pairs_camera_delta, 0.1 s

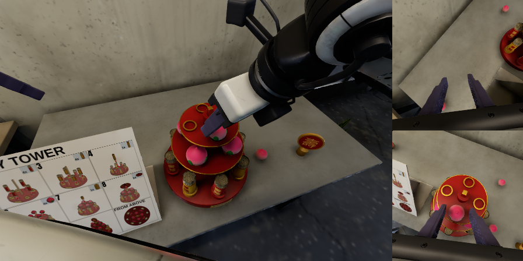R 51 -14 352, -25 29 92, 84 -41 36, 58. L -418 -101 400, 21 26 94, 89 36 -30, 50. Base. Head 12 50. Camera 544, 0 -64 -77

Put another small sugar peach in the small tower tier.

R: position x=+24 y=-18 z=-29 rotation rx=+0.0 ry=+0.0 rz=-0.1 | L: position x=-28 y=+20 z=+17 rotation rx=+0.0 ry=+3.2 rz=+3.8 | base forward=+0 left=+0 turn_left=+0.0
